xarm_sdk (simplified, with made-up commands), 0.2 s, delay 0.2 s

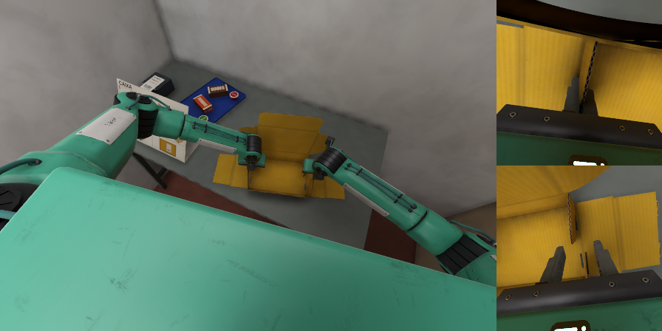R 557 -127 92, 35 6 -94, 14 -99 -1, 44. L 548 120 16, 15 2 -99, 14 -99 0, 2. Base. Camera 116 17 817, 47 13 -87, 27 -96 0
right.set_servo_cartesian([557.1, -127.0, 92.1, -179.5, -20.7, 7.9])
right.set_gripper_position(340)
left.set_servo_cartesian([547.7, 120.5, 16.1, 179.8, -8.7, 8.2])
left.set_gripper_position(18)
base.move(0.0, 0.0, 0.0)

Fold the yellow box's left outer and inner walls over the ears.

right.set_servo_cartesian([530.7, -136.8, 34.4, -179.5, -20.4, 7.9])
left.set_servo_cartesian([547.2, 120.1, 12.9, 180.2, -5.3, 7.9])
left.set_gripper_position(0)
